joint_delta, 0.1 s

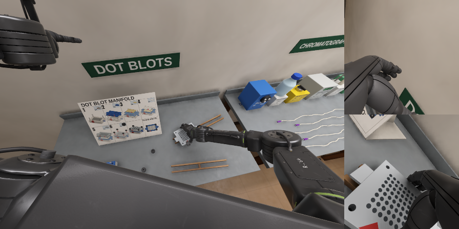R joints 57 22 -113 82 16 -30 66, 452 -6 24, 0 0 -100, 73 69 0, 81, tips 13 -21 97, 18 99 98, 3 99 100, -11 99 98, -23 88 85. L joints 20 133 -14 142 -128 71 3, 424 432 579, 89 9 -45, 12 -99 4, 81, tips 13 10 103, 18 -89 104, 3 -90 105, -11 -90 102, -24 -88 86. Torso joints 871. Base. Camera 121 17 748, 54 12 -83, 22 -98 0

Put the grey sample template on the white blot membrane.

R508506500517506490499500t500513505i499487505m500491502r500493503l499503498 B500500500
